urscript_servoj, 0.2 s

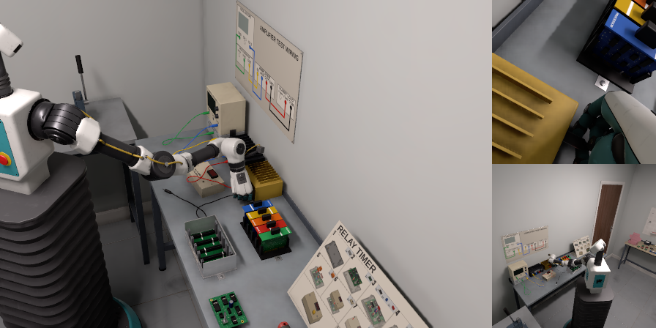R joints 30 37 47 14 -88 123, 407 -629 16, 34 11 -93, -75 -56 -34, 0, tips 9 46 104, 20 50 106, 6 44 65, -10 41 60, -21 40 56. Torso joints 451. Base. Camera -991 -1008 1207, 79 21 -58, 28 -96 3
servoj([0.5264, 0.6542, 0.8185, 0.2474, -1.5302, 2.1499])
rq_move(255)
set_thumb([0.009, 0.046, 0.104])
set_index([0.020, 0.050, 0.106])
set_middle([0.006, 0.044, 0.065])
set_ring([-0.010, 0.041, 0.060])
set_little([-0.021, 0.040, 0.056])
set_torso([0.451])
set_base([0.000, 0.000, 0.0000])

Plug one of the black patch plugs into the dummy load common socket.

servoj([0.5371, 0.6776, 0.8369, 0.2649, -1.5635, 2.0992])
rq_move(217)
set_thumb([0.016, 0.025, 0.108])
set_index([0.017, 0.067, 0.108])
set_middle([0.006, 0.043, 0.072])
set_ring([-0.010, 0.041, 0.065])
set_little([-0.021, 0.040, 0.057])
set_base([0.000, 0.000, -0.0008])
